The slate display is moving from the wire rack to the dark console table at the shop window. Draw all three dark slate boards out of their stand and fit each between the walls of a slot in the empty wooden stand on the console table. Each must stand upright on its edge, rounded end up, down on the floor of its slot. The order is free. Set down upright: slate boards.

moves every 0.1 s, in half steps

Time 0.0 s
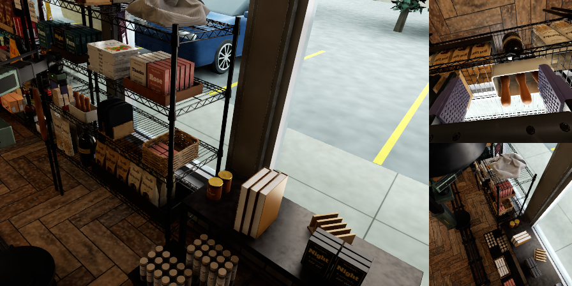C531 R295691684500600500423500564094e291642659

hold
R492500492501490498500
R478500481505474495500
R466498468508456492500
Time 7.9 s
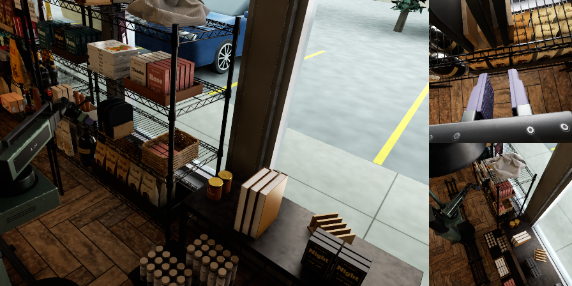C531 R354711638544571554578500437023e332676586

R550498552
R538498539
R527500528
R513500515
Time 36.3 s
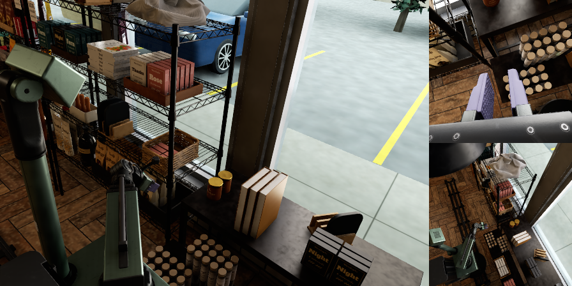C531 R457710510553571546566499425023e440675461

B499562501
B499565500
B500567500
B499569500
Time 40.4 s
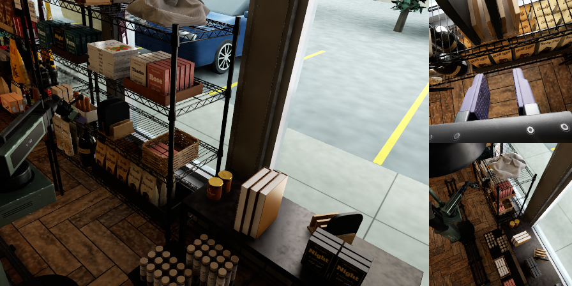C531 R345710639548571551573500432034e322675589

R568498566500490500500
R558500558500492500500
R544498546501494498500
R531498531
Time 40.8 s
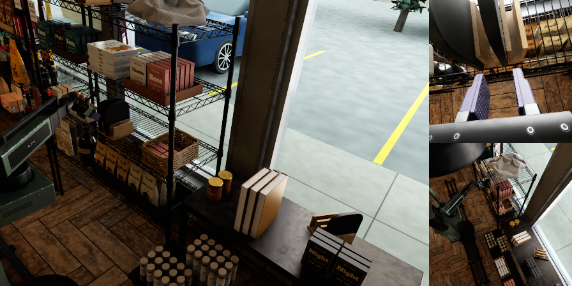C531 R358710652545571554577499437034e334675600

R516498514500498500500
R505500505
hold
hold
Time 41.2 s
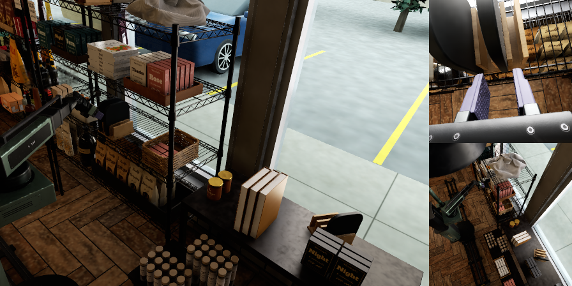C531 R360710654544571554578499437034e336675602

R510500512
R520500526
R523500531
R523500531
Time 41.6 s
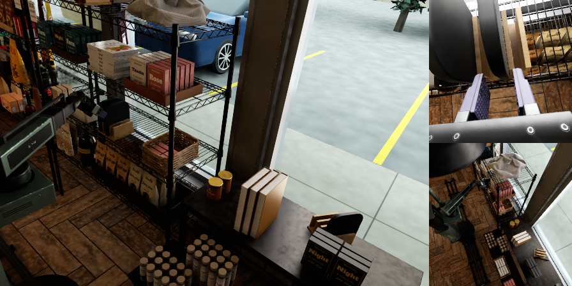C531 R364710659544571554578499437034e339675607

R525500528
R525500528
R523498529
R523498529
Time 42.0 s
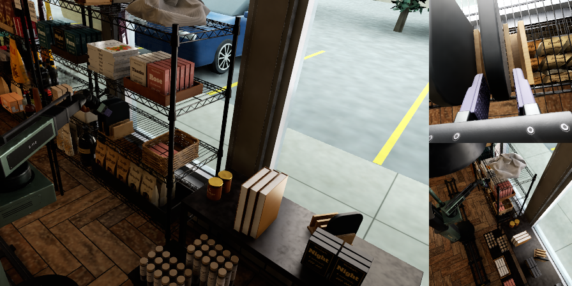C531 R369710665544571554578499437034e343675613

R523500529
R520500526
R512500513
hold
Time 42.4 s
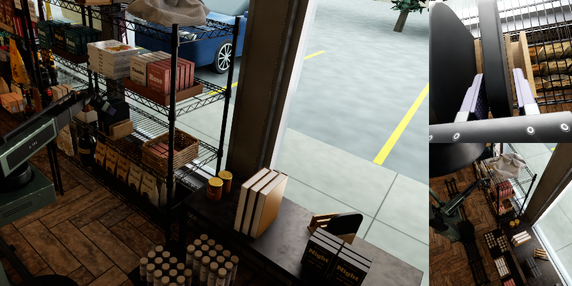C531 R373710670544571554578499437034e347675618

R500498500
R500500500500500500466
R500500500
hold
hold
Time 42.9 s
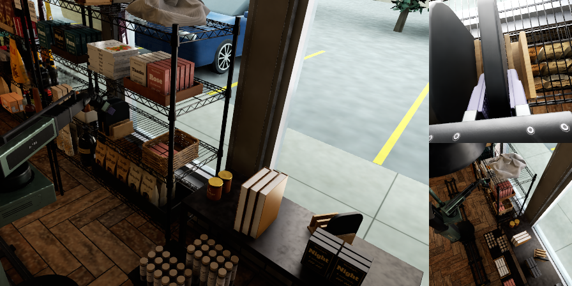C531 R373710670544571554578499437018e347675618

hold
hold
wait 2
R498494499503498497500
R496488495507498494500
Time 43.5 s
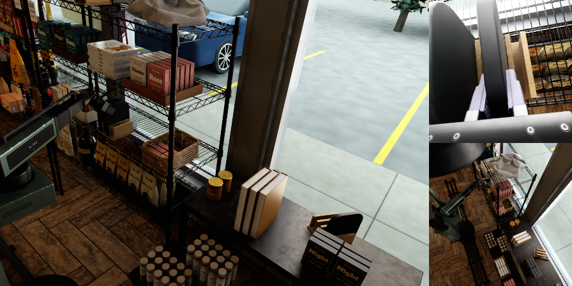C531 R372710669545570555578500438018e347675618

R493484491510500491500
R490484486509500493500
R478488475507500496500
R465488458505500496500
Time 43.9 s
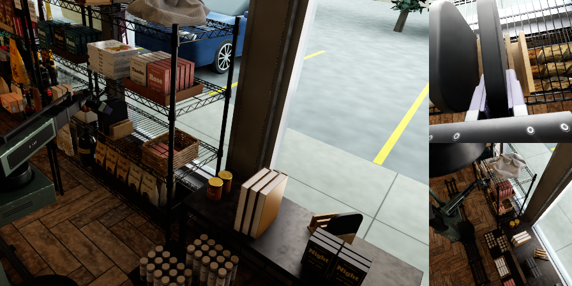C531 R369708665547566558578500437018e343675613

R455490444
R451494437
R446496434
R446496432
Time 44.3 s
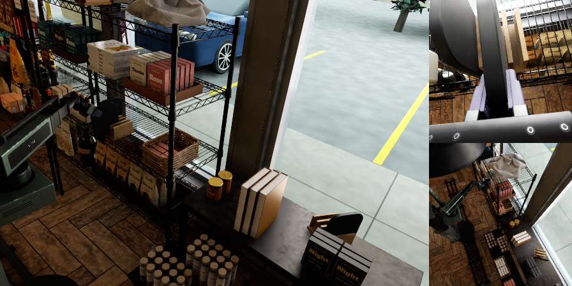C531 R358707651547566558578500437018e334675600

R446496432
R446496432
R446496432
R444496435503502497500
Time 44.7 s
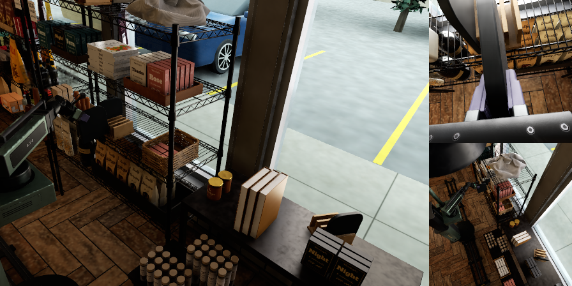C531 R346707636548566558578499437018e324675585

R435498437502508499500
R427502440499514502500
R428504445497516503500
R437502453497514503500
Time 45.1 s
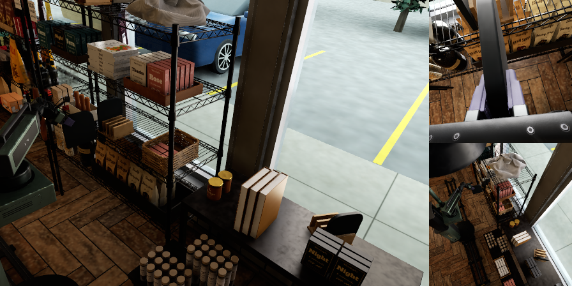C531 R330709623552569550570499429018e311675575

R450500464501512502500
R466498474502508499500
R484496488
R495494497
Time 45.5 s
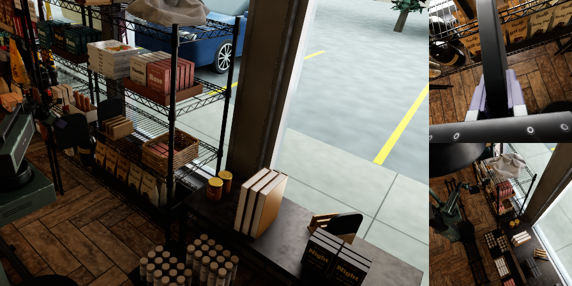C531 R324709619553570548567499426018e305675571

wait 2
B500499500
R500496500503502497500 B500495500
B500490500
B500484500
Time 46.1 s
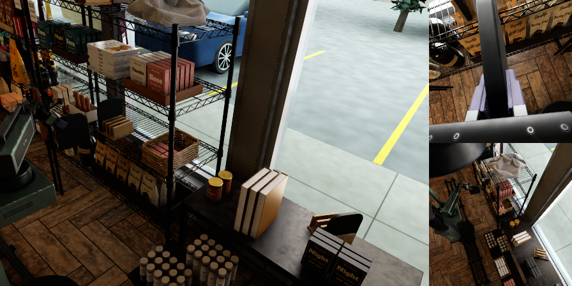C531 R325709618554570547566500425018e306675570

B501479500
B501474501
B500469501
B500464501
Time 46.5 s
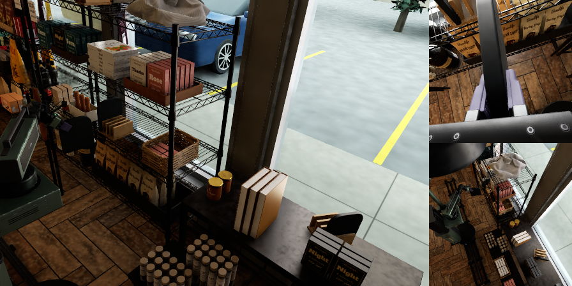C531 R334709611554570547566500425018e315675563

B500460500
R499496498 B500455500
B501451501
B501447501
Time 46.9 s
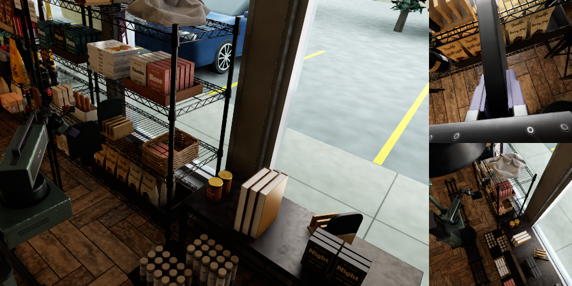C531 R349709598554570547566500425018e330675551

B500444501
B500441501
B500438501
B500436501
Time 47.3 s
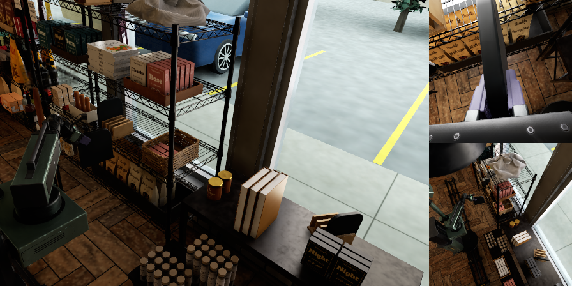C531 R369709582554570548567500425018e350675534

B500433501
B500431501
B501429501
B500428501
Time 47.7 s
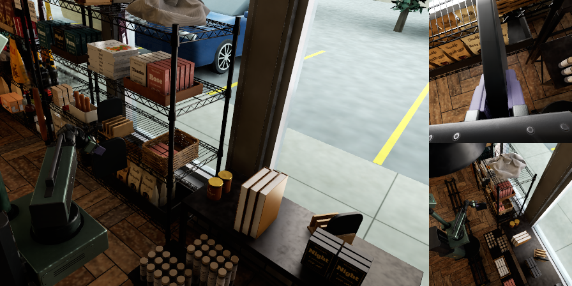C531 R393709562554570548567500426018e373675515

B499428501
B500428501
B500428501
B500428501
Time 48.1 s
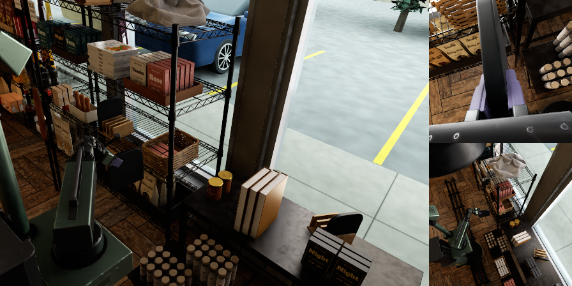C531 R417709542553570548567500426018e398675494

B500428501
B500430501
B500431501
B499434501
